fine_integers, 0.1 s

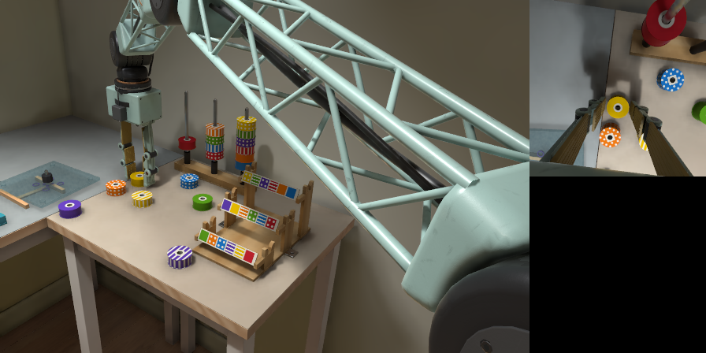R 981 -495 30, 0 0 -100, -100 -1 0, 60. Base. Camera 100 252 596, 48 -76 -44, -83 -56 7
98147,-49516,2970,22322,-22038,2,6027,0,0,0

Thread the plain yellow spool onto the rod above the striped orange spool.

98135,-49509,2951,22326,-22040,28,4727,-3,-10,-1
